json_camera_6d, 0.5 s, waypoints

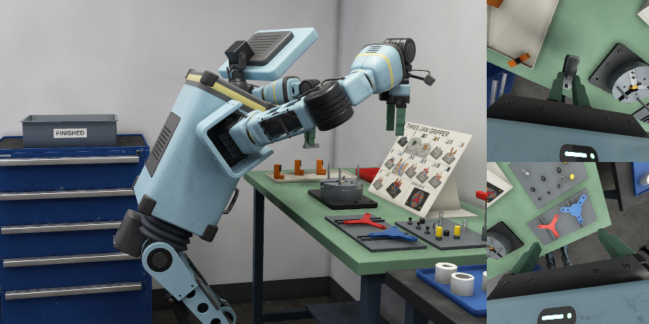R 413 -91 1638, 0 99 17, -3 17 -99, 110. L 256 -76 2325, -1 98 18, 50 16 -85, 18. Base. Camera 487, 1 -99 -17
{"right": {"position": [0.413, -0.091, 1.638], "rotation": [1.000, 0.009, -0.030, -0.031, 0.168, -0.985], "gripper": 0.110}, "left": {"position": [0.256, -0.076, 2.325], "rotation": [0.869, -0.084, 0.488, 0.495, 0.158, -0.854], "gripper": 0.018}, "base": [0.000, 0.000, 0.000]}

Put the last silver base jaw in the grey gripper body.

{"right": {"position": [0.413, -0.091, 1.638], "rotation": [1.000, 0.009, -0.030, -0.031, 0.168, -0.985], "gripper": 0.110}, "left": {"position": [0.234, -0.043, 2.135], "rotation": [0.957, -0.039, 0.288, 0.291, 0.165, -0.942], "gripper": 0.009}, "base": [0.000, 0.000, 0.000]}
